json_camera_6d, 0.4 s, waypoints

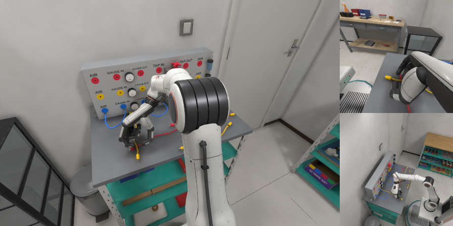R -136 149 701, 11 98 17, -98 14 -16, 12, tips 24 43 155, 25 92 157, 9 62 106, -14 57 94, -30 56 84. Base. Head -23 38. Camera 586, 0 -78 -62
{"arm": {"position": [-0.136, 0.149, 0.701], "rotation": [0.181, 0.145, -0.973, -0.977, 0.140, -0.161], "gripper": 0.012, "thumb": [0.024, 0.043, 0.155], "index": [0.025, 0.092, 0.157], "middle": [0.009, 0.062, 0.106], "ring": [-0.014, 0.057, 0.094], "little": [-0.030, 0.056, 0.084]}, "base": [0.000, 0.000, 0.000], "head": [-0.409, 0.672]}

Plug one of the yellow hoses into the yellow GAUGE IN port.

{"arm": {"position": [-0.140, 0.182, 0.687], "rotation": [0.203, 0.233, -0.951, -0.974, 0.144, -0.172], "gripper": 0.012, "thumb": [0.024, 0.043, 0.155], "index": [0.024, 0.092, 0.157], "middle": [0.009, 0.062, 0.106], "ring": [-0.014, 0.057, 0.094], "little": [-0.030, 0.056, 0.084]}, "base": [0.000, 0.000, 0.000], "head": [-0.409, 0.672]}
